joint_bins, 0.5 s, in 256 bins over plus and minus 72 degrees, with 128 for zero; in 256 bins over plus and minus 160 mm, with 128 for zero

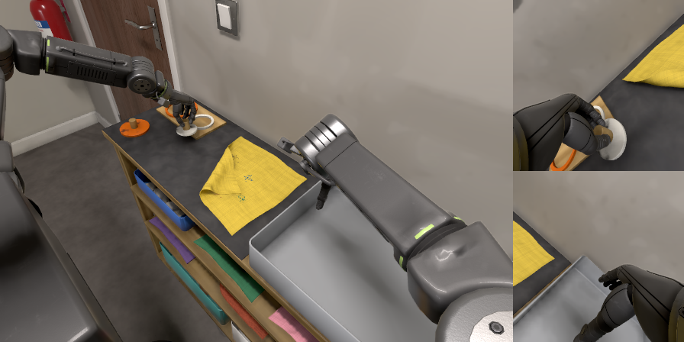R joints 117 38 -110 107 -106 68 -106, 557 -114 961, 0 0 -100, 100 0 0, 81, tips 13 -10 103, 18 89 104, 3 90 105, -11 90 102, -24 88 86. L joints -39 119 19 99 89 -32 34, 551 398 877, -1 0 -100, -100 0 1, 14, tips 13 -27 104, 17 -52 105, 3 -56 106, -10 -48 102, -23 -50 92. Torso joints 602. Base. Camera 154 -286 1402, 52 50 -69, 71 -71 1

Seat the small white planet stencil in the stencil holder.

128 128 128 129 128 128 128 255 128 128 128 128 128 128 128 128 128 128 128 128 128 128 128 99 138 151 88 161 124 90 0 128 126 126 128 130 127 129 130 127 128 128 128 128 128 128 128 128 128 128
